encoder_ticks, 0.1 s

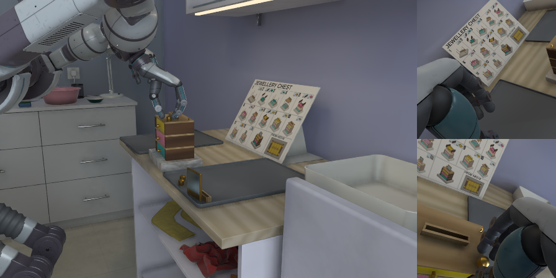R joints 155 29 -108 134 71 -87 112, 581 4 189, 3 -6 -100, 99 -13 3, 20, tips 21 38 153, 34 78 154, 8 78 154. L joints 149 102 -86 137 91 -74 24, 501 412 270, 5 -1 -100, -97 23 -6, 28, tips 22 -34 153, 34 -83 155, 9 -82 154. Torso joints 290. Base. Camera 529 -1208 388, 15 96 -23, 99 -15 0
3815,2372,822,3568,2859,1060,3323,20,21,38,153,34,78,154,8,78,154,3738,3204,1072,3604,3079,1201,2321,28,22,-34,153,34,-83,155,9,-82,154,290,0,0,2048

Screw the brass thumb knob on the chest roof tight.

3795,2481,822,3598,2785,1253,3020,21,21,38,153,34,78,154,9,79,154,3737,3204,1071,3605,3078,1202,2321,28,22,-34,153,34,-83,155,9,-82,154,291,0,0,2048
